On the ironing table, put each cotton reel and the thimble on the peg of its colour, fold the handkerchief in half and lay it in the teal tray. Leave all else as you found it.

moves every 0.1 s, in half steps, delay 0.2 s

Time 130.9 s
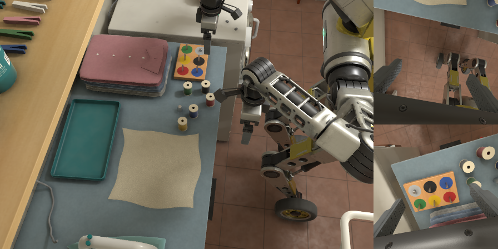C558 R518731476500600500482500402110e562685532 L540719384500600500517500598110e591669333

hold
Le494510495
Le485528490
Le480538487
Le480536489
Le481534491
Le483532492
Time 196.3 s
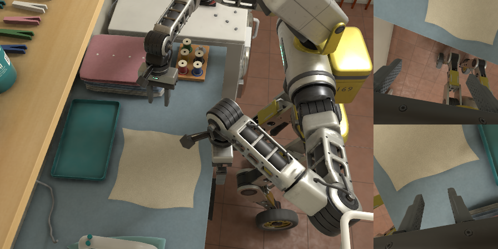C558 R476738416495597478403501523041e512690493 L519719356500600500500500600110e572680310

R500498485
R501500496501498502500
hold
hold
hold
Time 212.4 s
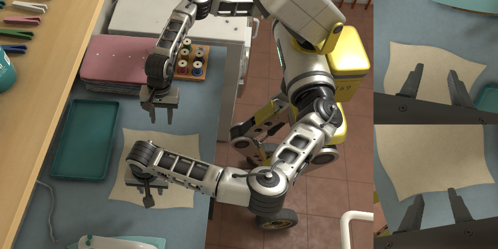C558 R478744404498598480400500509041e507695481 L473745346500600500400500509042e541686322

R500484500 L500484500
hold
hold
hold
R500518500 L500518500
R500538500 L500538500
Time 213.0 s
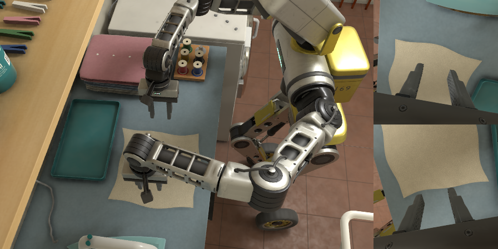C558 R478739404498598480400500509041e508690481 L473739346500600500400500509042e541682323

R499558498 L499560498
R499574498 L502576499
R500586500 L502586499
R500590500 L500590500e490524501
R500578500 L500580500e487522504
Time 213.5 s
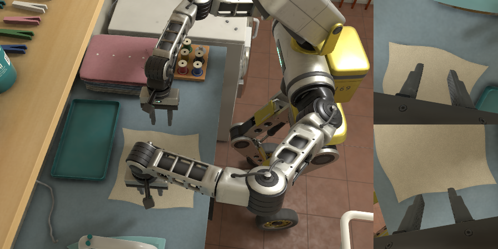C558 R478750404498598480400500509041e507696481 L473751346500600500400500509042e540687322

R500562500 L500562500
R500544500 L500544500
R500530500 L500528500
R500514500 L500514500
hold
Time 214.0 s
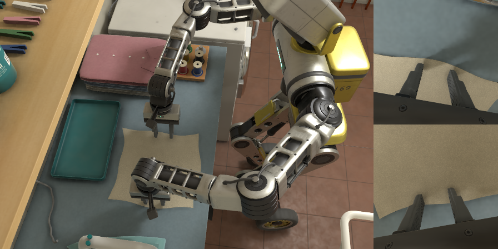C558 R478769404499598480400500509041e506705481 L473770346500600500400500509042e537693322

R500504500
hold
R500504500500498500493 L500504500500500500493
hold
L502504499500500500493
R500504500501500498493
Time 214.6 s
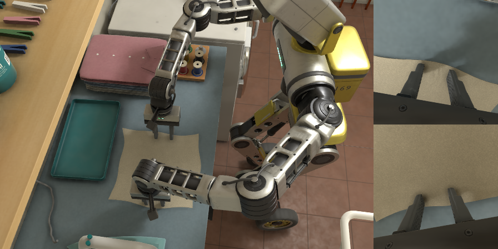C558 R478771404498598480400500509040e506706481 L473771346500600500400500509035e537694323

L499504498499500498493
R500504500500502500493
L500504500500500500493
R499504502500500500493
L502504499500500500495
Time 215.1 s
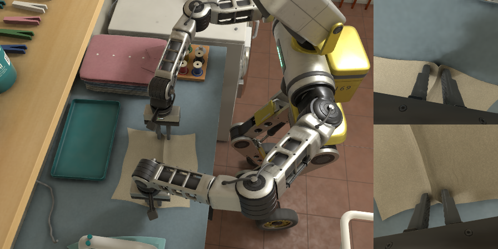C558 R478771403499598480400500509021e506706480 L473771346500600500400500509021e537694323

R499504502502500499494
L501504498500500500497
R501504502502500499497
L499504498499500498497
R501504502500500500497
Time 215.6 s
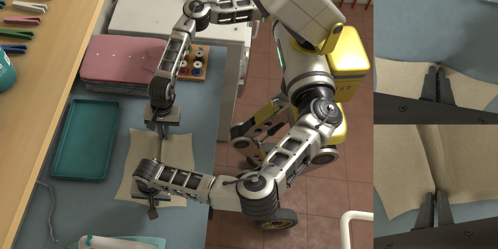C558 R478771403498598480400500509008e506706480 L473771346499600500400499509003e537694322

hold
L501504498500500500504
R501504502501500498504
hold
hold
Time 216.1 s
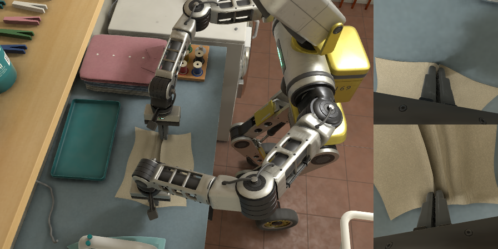C558 R478770403498598480400500509002e506706481 L473771346500600500400500509003e537694323

hold
hold
R499488502 L499486498
R499470502 L499466498
R499448502 L500444500
R500436506501500502500 L501434504
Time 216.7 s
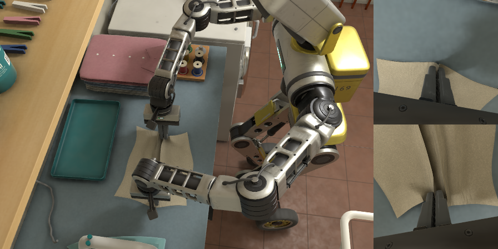C558 R478769404499598480400501508002e506706481 L473769346500600500400500509003e537694322

R498430515 L498428513501498502500
R497428524501500504500 L497430524499498504500
R494434537502500506500 L496434535500500506500
R493442546502500508500 L494440545500500508500e499470511
R490450557501498510500 L493450554501498510500e496466516
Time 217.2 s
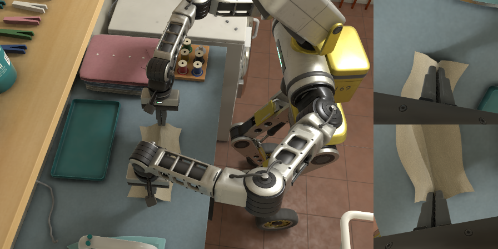C558 R477751407496598480400498508002e506697484 L472751350497600500400497509003e540687322

R489456562501498510500 L493458560501498510500e492474517
R490464559501500510500 L495464560501500510500e490480517
R490470553503500510500 L494470552501500510500
R493478542502498508500 L495478539500498508500
R496486528 L495486526
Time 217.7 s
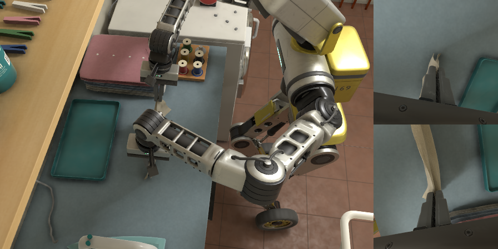C558 R475739422487597480401489508002e508689499 L471739365488599501401488508003e538680326

R498494515501500502500 L498492513501500502500
R499498504
hold
hold
L500502500
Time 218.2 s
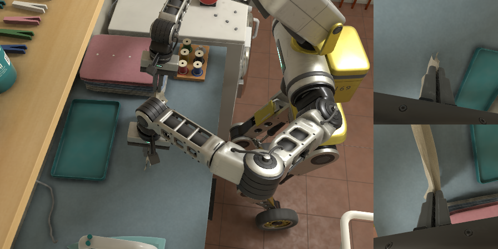C558 R474736427484597481401486507002e509687505 L470736370485599501401485507003e537678328

hold
hold
hold
hold
hold
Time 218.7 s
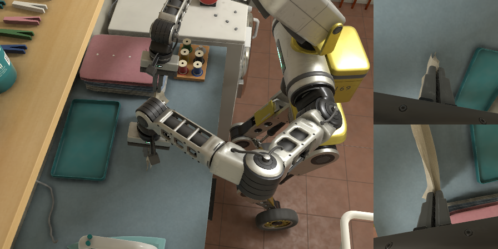C558 R474736427484597481401486507002e509687505 L470736370485599501401485507003e537678328

hold
hold
hold
hold
hold
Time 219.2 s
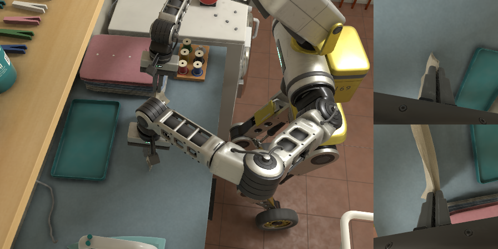C558 R474736427484597481401486507002e509687505 L470736370485599501401485507003e537678328

hold
hold
hold
hold
hold
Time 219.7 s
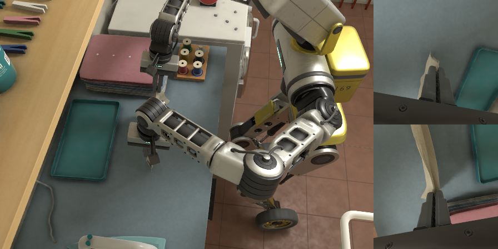C558 R474736427485597481401486507002e509687505 L470736370485599501401485507003e537678328

hold
hold
hold
hold
hold
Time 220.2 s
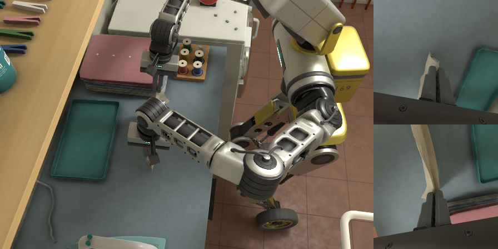C558 R474736427484597481401486507002e509687505 L470736370485599501401485507003e537678328

hold
hold
hold
hold
hold
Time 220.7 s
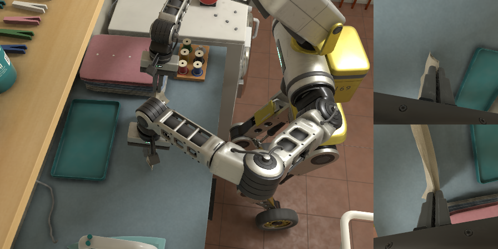C558 R474736427484597481401486507002e509687505 L470736370485599501401485507003e537678328

R484504501502500506500 L483504499500500506500
R465512502501500512500 L465510500501500512500
R449520502503500516500 L446518501501500516500
R436522502502502520500 L434524501502500520500
R428524502502502522500 L425526501500502523500
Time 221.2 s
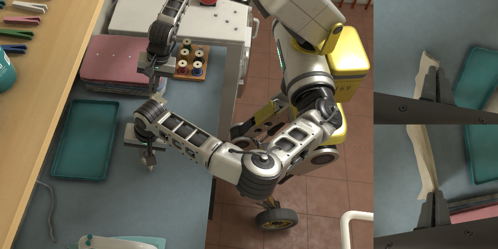C558 R469738428479596481402480507002e509688504 L465738370480598502402480507003e536679329

R425526501501500525500 L423526500501502525500
R425526501502500527500 L423526501502500527500
R426526503501502525500 L425526501502500527500e480518516
R428528504503502524500 L430526502501500525500e478518519
R432528503503500524500 L432526501501500525500e478522519
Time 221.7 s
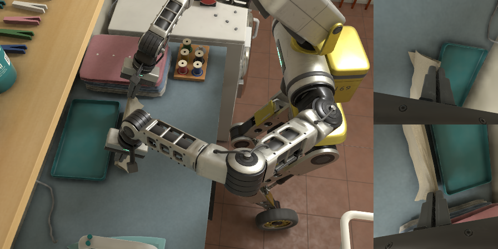C558 R450745428459590483409460507002e508692501 L445745371460591503409459507003e530685333

R435526504503500524500 L434526503503500524500
R435526504501500525500 L435526504502500522500
R437528506500500523500 L437526504500500523500
R439526505502500522500 L438526503500500523500
R441526505502500522500 L440526503503500524500
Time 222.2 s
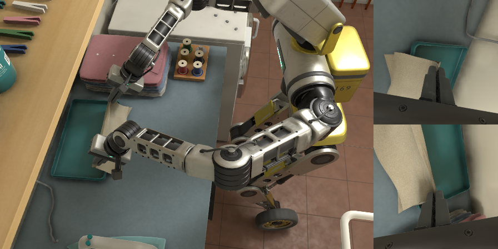C558 R432752429441579485419441507002e506698496 L427752372442581505419441506003e524691338

R439526505500500523500 L440526503503500524500
R441528505502500522500 L441528505502500522500
R443530506502500520500 L443528504502500520500
R451528504501500516500 L451528504501500516500
R459526504500502515500 L457526504500500513500
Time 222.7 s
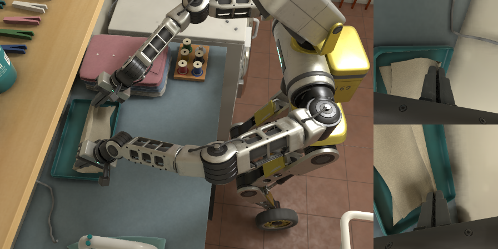C558 R416759430427567486432427505002e506706489 L411759373426567507433426505003e518701346

R468522503501502510500 L467522501501500510500
R476518503500500506500 L475518501500500508500
R486510502 L485510500
R494504502501500502500
R500500500
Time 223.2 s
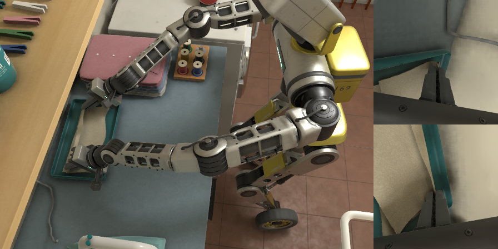C558 R407765431421559486440420505002e507714480 L402765374420560507440420505003e514711356

hold
hold
R500500500500500500520 L500500500500500500519
hold
R500500500 L500500500
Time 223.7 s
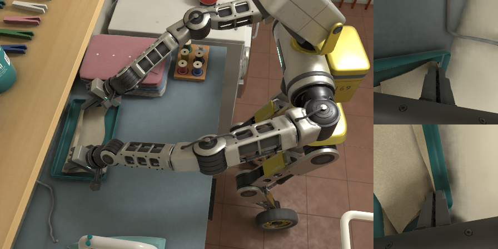C558 R407766431420559487440420505005e507715479 L402765374420560507440420505003e514712357

hold
R500498500 L500498500
R498486501 L498484501
R498468499 L498468501
R506448498499500496500 L504450501501500496500
R515438500499500490500 L516440499499500490500
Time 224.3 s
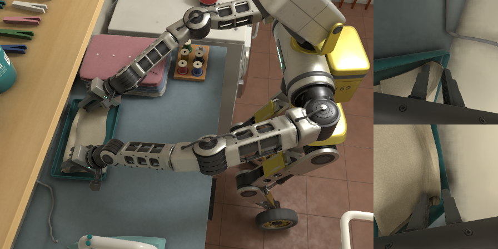C558 R406764431420559487440420505022e507714480 L402764374420560507440420505022e514712357

R531438499499500484500 L532436497497500484500
R546440495498500478500 L546440495498500478500
R553442495497500474500 L552444493500502473500
R554444499497498474500 L555444494504506472500
R554444501497498474500 L554444491509508472500
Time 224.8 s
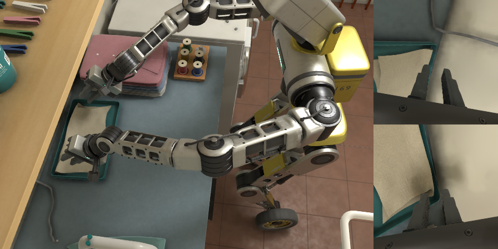C558 R413749431428567486431427506022e506703486 L408749373427568506432427506022e516699350

R552444501497498474500 L552446491513510473500
R548452501495498476500 L547452490514512475500
R540462503494498481500 L539460491515512479500
R528472504496498485500 L529470492516510485500
R518478505497498490500 L519482492516508489500
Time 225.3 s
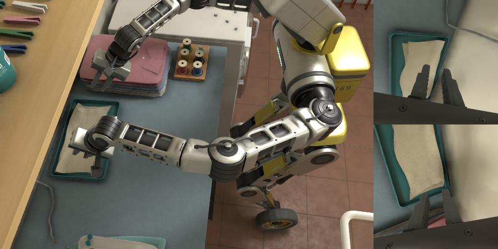C558 R427734431445582482416446507022e507693493 L422734371447583517417445507022e521691343

R509490504 L509492495508506493500
hold
L501500502500500500500
hold
L499500498
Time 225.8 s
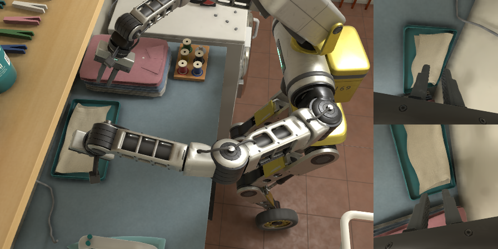C558 R432729432452585479412452507022e507690495 L427729369456585529413452508022e522691342

hold
hold
hold
hold
hold
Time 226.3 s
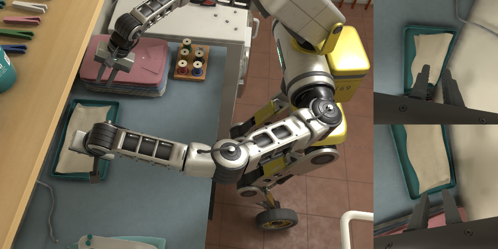C558 R432730432452585479412452507022e507690495 L427729369456585529413452508022e522691342

hold
hold
hold
hold
hold
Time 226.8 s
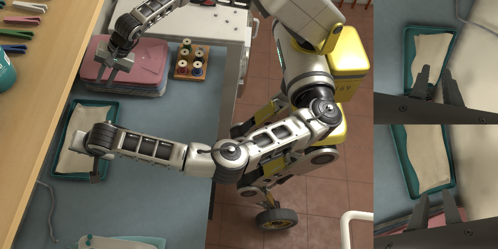C558 R432730431452585479412452507022e507690495 L427729369456585529413452507022e522691342

done
